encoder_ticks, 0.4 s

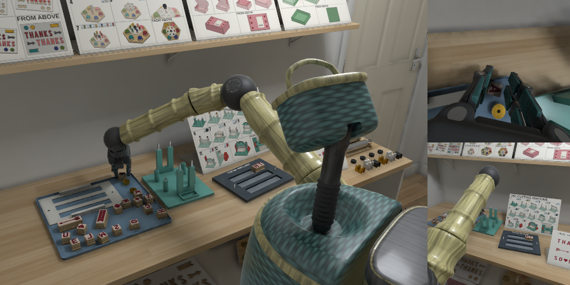R joints 117 16 38 74 -85 -59 -84, 996 -200 47, 39 -35 -85, -67 -74 0, 35. Torso joints 528. Camera -225 672 914, 58 -68 -45, -75 -66 3
3375,2227,2480,2893,1083,1382,1093,35,528

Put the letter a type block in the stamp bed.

3374,2227,2479,2892,1084,1381,1093,0,528
